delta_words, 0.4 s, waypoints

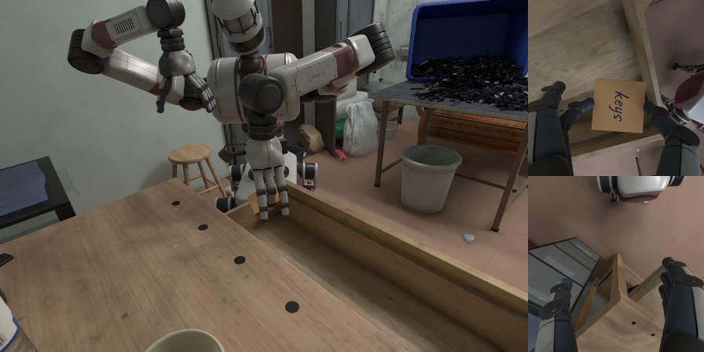R -239 203 842, 0 100 0, 100 0 -10, 126, tips 0 -75 145, 23 74 147, 0 74 147, -23 74 147. L -28 365 596, -5 100 -1, -26 0 96, 71, tips 0 49 145, 23 -78 145, 0 -39 146, -23 -78 145. Camera 1219, -4 47 88, 100 8 0

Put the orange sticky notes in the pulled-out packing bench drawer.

R right 0 L right 10 down 62 away 12 cw 20 tipright 3 close 15t500489500i500500500m500514498r500500500
